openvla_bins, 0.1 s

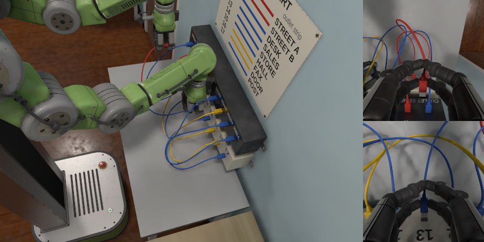R 34 -47 998, -10 53 84, -28 -82 49, 0, tips 18 -2 146, 18 7 146, -18 12 146, -18 -11 145. L -67 -269 960, -9 53 84, -28 -82 49, 0, tips 19 4 146, 18 -5 146, -18 -12 146, -18 11 146. Base. Camera 925, 10 -54 -84

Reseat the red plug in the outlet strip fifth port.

130 128 128 128 128 128 0 128 128 128 128 128 128 128 128 128 128 128 128 128 128 128 128 128 128 0 128 128 128 128 128 128 128 128 128 128 128 128 128 128 128
